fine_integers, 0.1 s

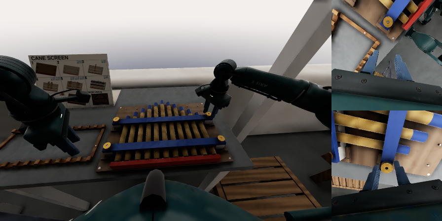R 480 -242 71, 0 1 -100, 91 41 0, 34. L 308 250 140, -1 0 -100, -91 -42 1, 38. Base. Head -4 42. Camera 113 -6 433, 74 -6 -67, -8 -100 0
47973,-24206,7058,-16966,-26331,-118,3445,30780,24984,13995,26418,-16871,-55,3840,0,0,0,-771,7322

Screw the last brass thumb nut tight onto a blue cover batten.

47971,-24213,7058,-9447,-29883,-259,3445,30791,24963,13981,26418,-16873,-57,3840,0,4,-1,-777,7322
